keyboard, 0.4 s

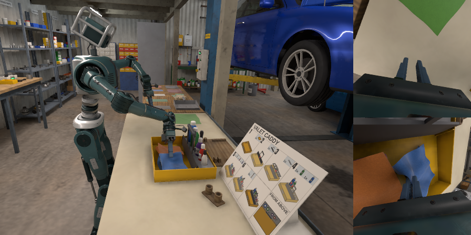R -10 543 1007, 10 80 -59, 13 -60 -79, 4. L -188 447 1663, 19 98 3, 45 -6 -89, 22. Base. Camera 588, 1 31 95, 100 -4 0

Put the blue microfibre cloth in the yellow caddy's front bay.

R> a2 f5 w7 k3 z2
